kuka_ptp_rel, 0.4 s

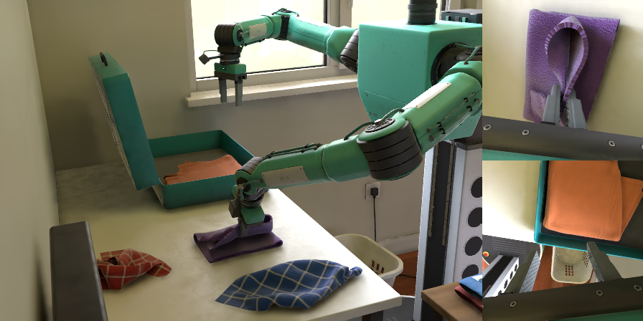R joints 127 75 -121 120 -80 89 22, 466 -400 1072, 1 1 -100, 33 -94 0, 67. L joints 79 27 -106 90 95 -45 59, 588 7 821, 0 -47 -88, -2 88 -47, 7. Torso joints 654. Base. Camera 1011 1218 1460, -31 -89 -33, -94 35 -4

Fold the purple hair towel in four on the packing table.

L: PTP_REL {A1 -4.03, A2 2.35, A3 1.72, A4 -1.23, A5 2.04, A6 2.84, A7 -6.27}
